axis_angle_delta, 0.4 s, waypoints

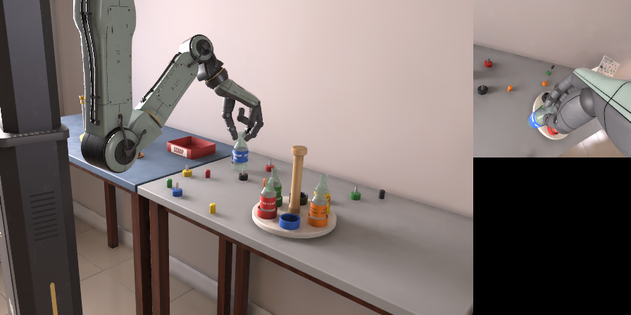R 447 43 217, 2 0 -100, 89 -45 2, 11, tips 20 40 148, 31 69 149, 7 71 150, -14 52 67. Base. Camera -277 -937 561, 56 77 -32, 82 -58 4

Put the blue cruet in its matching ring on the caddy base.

position: 1.4 -14.8 3.4; rotation: -0.53 -0.39 -0.75 1.3; gripper: 0.1; thumb: 0.1 2.3 -0.8; index: -0.3 -1.0 -0.4; middle: 0.0 -1.3 -0.6; ring: 0.0 0.0 0.0
base: 0.0 0.0 0.0
